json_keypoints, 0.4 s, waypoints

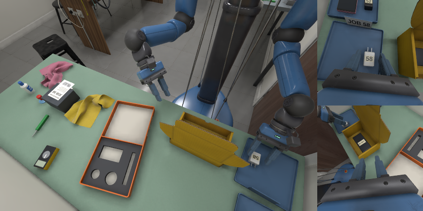R 475 -153 176, 33 61 -72, 88 -47 0, 30. L 501 260 47, 63 -7 -77, -12 -99 0, 53. Base. Camera 776 7 650, -45 -28 -85, -44 90 -6
{"right": {"points": [435.2, -226.2, 261.9, 453.2, -140.9, 175.7, 497.2, -164.6, 176.0]}, "left": {"points": [425.6, 269.2, 139.5, 496.7, 224.3, 46.6, 505.1, 296.4, 46.5]}, "base": [0.0, 0.0, 0.000]}

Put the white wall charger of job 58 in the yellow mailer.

{"right": {"points": [434.8, -226.3, 262.0, 452.8, -141.0, 175.9, 496.8, -164.7, 176.1]}, "left": {"points": [428.4, 268.8, 121.9, 499.5, 224.2, 28.8, 507.8, 296.0, 28.8]}}
